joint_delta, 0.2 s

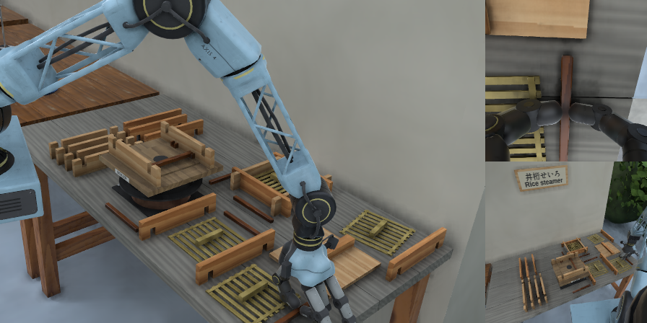R joints 37 53 6 98 -13 29 54, 648 -374 9, 1 -3 -100, 25 -97 4, 6, tips 0 -16 157, 30 122 159, 0 13 159, -30 122 159. Torso joints 472. Base. Camera 79 -1117 847, 42 78 -46, 89 -44 6

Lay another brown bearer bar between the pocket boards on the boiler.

R500488503506500506502494t500503498i500493506m500497498r500493506 B500500500
